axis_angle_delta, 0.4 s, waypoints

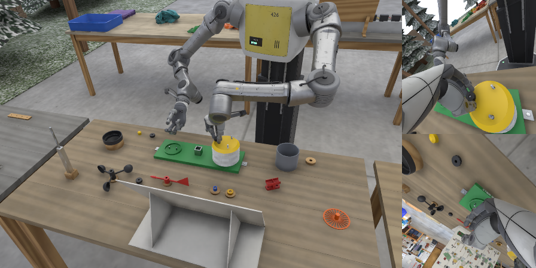R 621 -217 130, 94 30 16, 15 6 -99, 19, tips 16 33 134, 26 68 136, 6 69 135, -11 43 71. L 578 11 123, -1 1 -100, 62 79 1, 23, tips 15 -31 134, 26 -70 135, 6 -70 135, -11 -45 62. Base. Camera 1369 545 847, -64 -50 -59, -57 82 -7

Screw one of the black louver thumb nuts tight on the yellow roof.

right position: 0.0 -0.1 -0.1; rotation: -0.56 0.47 -0.68 0.1; thumb: 0.0 0.0 0.0; index: 0.0 0.0 0.0; middle: 0.0 0.0 -0.1; ring: 0.0 0.0 -0.1
left position: -0.1 -0.1 -0.1; rotation: 0.00 -0.01 1.00 52.0; gripper: 2.6; thumb: 0.0 0.2 0.0; index: 0.0 -0.3 0.0; middle: 0.0 -0.1 0.0; ring: 0.0 0.1 0.2
